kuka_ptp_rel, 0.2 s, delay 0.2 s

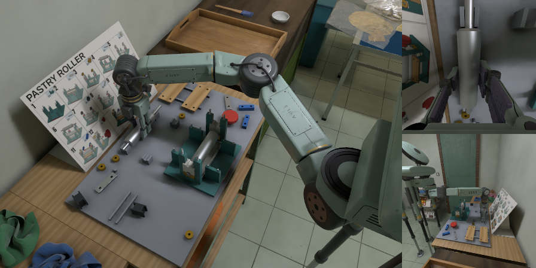R joints 42 105 -100 71 -72 86 116, 846 -76 44, 0 0 -100, -100 0 0, 35. Torso joints 620. Camera 345 428 845, 29 -56 -77, -88 -47 0

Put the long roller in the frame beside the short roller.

PTP_REL {A1 2.17, A2 2.72, A3 1.91, A4 2.96, A5 1.83, A6 1.66, A7 1.11}
GRIP(25.6)
